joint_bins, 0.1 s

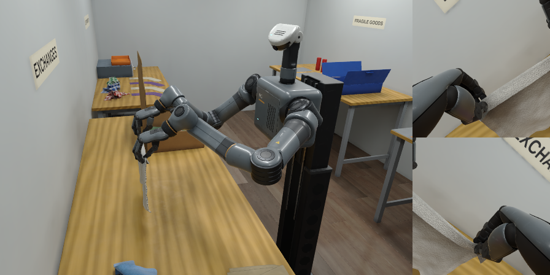R joints 36 27 -26 110 11 -84 41, 653 -124 309, 27 2 -96, 96 1 27, 0, tips 14 36 124, 24 50 125, 6 52 125, -13 47 121. L joints 57 52 -56 113 28 -74 69, 650 88 308, 26 -2 -97, -96 5 -26, 0, tips 19 -45 120, 25 -61 125, 6 -60 125, -13 -54 120. Torso joints 719. Base. Camera 691 1153 860, -23 -88 -41, -97 25 1

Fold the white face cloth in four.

128 128 128 128 128 128 128 0 128 128 128 128 128 128 128 128 128 128 128 128 128 128 128 128 128 128 128 0 128 128 128 128 128 128 128 128 128 128 128 128 128 128 128 128
